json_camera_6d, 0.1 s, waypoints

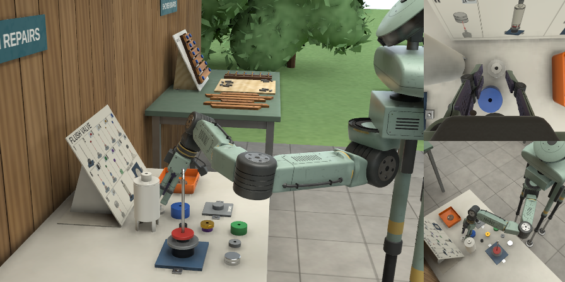R -147 160 1625, -46 84 30, 11 -28 95, 46. Base. Camera 691, 2 -96 -29
{"arm": {"position": [-0.147, 0.160, 1.625], "rotation": [-0.882, -0.471, -0.033, 0.114, -0.280, 0.953], "gripper": 0.046}, "base": [0.000, 0.000, 0.000]}

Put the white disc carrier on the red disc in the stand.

{"arm": {"position": [-0.163, 0.162, 1.632], "rotation": [-0.879, -0.476, -0.034, 0.118, -0.285, 0.951], "gripper": 0.046}, "base": [0.000, 0.001, 0.000]}
